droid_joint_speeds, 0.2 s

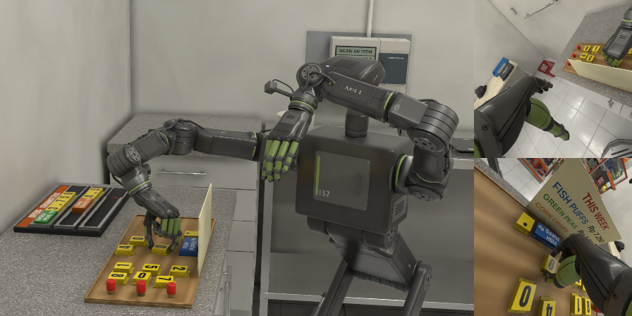R joints 104 44 -106 62 139 -83 -100, 549 -260 26, 18 6 -98, -34 94 0, 22, tips 15 21 124, 15 72 125, 6 44 74, -10 40 66, -21 39 59. L joints 128 16 -83 95 92 -97 79, 427 -9 238, 0 0 -100, -100 0 0, 96, tips 15 12 123, 21 -106 124, 4 -106 125, -13 -107 122, -28 -104 102. Torso joints 277. Base. Camera 1713 714 671, -81 -53 -27, -55 83 3

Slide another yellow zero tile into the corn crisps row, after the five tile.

[0.00, 0.00, 0.00, 0.00, 0.00, 0.00, 0.00, 0.82, 0.001, 0.001, 0.000, 0.000, -0.011, 0.000, 0.000, 0.000, 0.000, 0.000, 0.000, 0.000, 0.000, 0.000, 0.000, 0.00, 0.00, 0.00, 0.00, 0.00, 0.00, 0.00, 0.00, 0.000, 0.000, 0.000, 0.000, 0.000, 0.000, 0.000, 0.000, 0.000, 0.000, 0.000, 0.000, 0.000, 0.000, 0.000, 0.000, 0.000, 0.000, 0.00]
